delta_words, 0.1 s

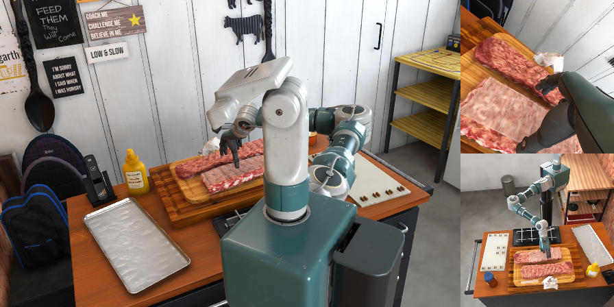R -52 690 1216, -6 100 -2, -43 -1 90, 92, tips 15 -7 125, 24 100 125, 7 100 125, -10 40 66, -21 39 60. Base. Camera 826, -4 48 88, 100 8 0

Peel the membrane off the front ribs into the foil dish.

R down 5 away 1 close 1t500500500i500500500m500500501r500500500l500500500 B500500500
